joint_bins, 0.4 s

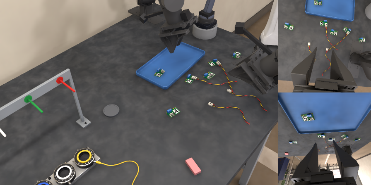R joints 57 27 74 63 71 -49, 275 76 105, -13 39 -91, -95 -32 0, 47. L joints -36 -3 121 83 62 53, 250 300 121, 2 -56 -83, -100 -6 1, 45. Camera 871 606 652, -45 -56 -69, -74 67 -5

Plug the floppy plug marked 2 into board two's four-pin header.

done
